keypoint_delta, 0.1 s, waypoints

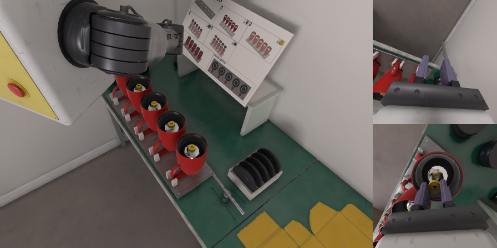R -303 700 954, -27 96 3, 15 1 99, 25. L -586 692 735, 0 100 0, -80 0 60, 28. Base. Camera 1691, 0 78 63, 100 0 0

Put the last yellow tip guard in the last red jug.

R494534505504501528497501479 L500500500500499500501499501 B500500500
